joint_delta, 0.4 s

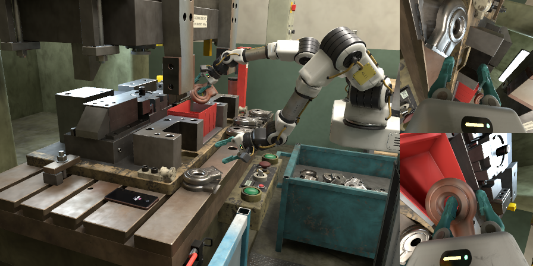R joints -37 65 -55 58 -112 -32 -104, 737 -54 266, 74 6 -67, 67 -12 73, 35. L joints 70 54 39 128 -29 -40 -118, 488 329 124, 89 0 -46, 46 -1 89, 44. Torso joints 772. Camera 174 1362 533, 34 -89 -30, -93 -37 2

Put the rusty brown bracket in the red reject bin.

R621595482259472440530486 L502500500501497499501500
